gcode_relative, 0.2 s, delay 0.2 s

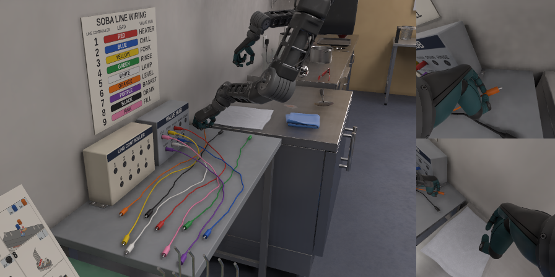R 335 -258 264, -21 1 -98, 98 0 -21, 4, tips 17 33 106, 18 61 108, 6 43 74, -10 40 66. L 475 18 35, 10 -28 -96, -90 -44 3, 0, tips 17 -37 106, 19 -54 108, 7 -44 63, -10 -42 56. Base. Camera 83 1600 672, 21 -90 -39, -97 -23 0

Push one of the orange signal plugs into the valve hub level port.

T1 G91 G1 X0.0 Y0.0 Z0.0 A0.0 B0.0 C0.0 S4.7
T2 G91 G1 X-7.7 Y24.2 Z3.1 A-0.5 B2.0 C10.4 S0.0
T2 M100 (thumb) 1.0 -2.1 -2.0
T2 M100 (index) 1.0 3.0 -2.0
